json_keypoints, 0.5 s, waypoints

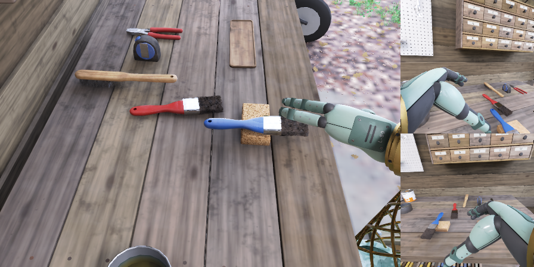R 362 -20 259, -31 67 -67, 89 45 4, 81, tips 13 -10 103, 18 89 104, 3 90 105. L 202 401 249, 72 -41 -56, -64 -71 -31, 81, tips 13 10 103, 18 -89 104, 3 -89 105. Camera 18 775 597, 54 -46 -71, -66 -75 -2
{"right": {"points": [399.9, -100.8, 339.0, 317.6, -42.6, 256.7, 407.4, 2.6, 260.3], "thumb": [12.6, -10.3, 103.3], "index": [17.8, 89.0, 104.3], "middle": [3.4, 89.6, 105.3]}, "left": {"points": [115.4, 449.8, 316.0, 169.7, 365.4, 233.2, 233.9, 436.4, 264.0], "thumb": [12.7, 10.3, 103.3], "index": [17.8, -89.0, 104.3], "middle": [3.4, -89.5, 105.3]}}

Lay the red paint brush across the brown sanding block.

{"right": {"points": [400.4, -100.8, 286.8, 318.1, -42.7, 204.5, 407.9, 2.5, 208.1]}, "left": {"points": [116.2, 450.1, 263.0, 170.6, 365.7, 180.2, 234.8, 436.7, 211.1]}}
